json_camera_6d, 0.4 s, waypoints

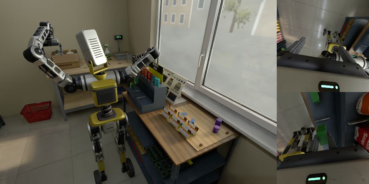R -24 -149 1537, 1 88 47, 92 -19 33, 27. L -667 -292 1155, 0 88 47, 91 -20 36, 110. Base. Camera 874, 0 -88 -48
{"right": {"position": [-0.024, -0.149, 1.537], "rotation": [-0.382, -0.437, 0.814, 0.924, -0.186, 0.334], "gripper": 0.027}, "left": {"position": [-0.667, -0.292, 1.155], "rotation": [-0.416, -0.430, 0.801, 0.909, -0.200, 0.364], "gripper": 0.110}, "base": [0.000, 0.000, 0.000]}

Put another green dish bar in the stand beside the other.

{"right": {"position": [-0.024, -0.149, 1.536], "rotation": [-0.390, -0.433, 0.813, 0.921, -0.187, 0.342], "gripper": 0.016}, "left": {"position": [-0.668, -0.291, 1.154], "rotation": [-0.416, -0.432, 0.800, 0.909, -0.200, 0.364], "gripper": 0.110}, "base": [0.058, 0.000, 0.000]}
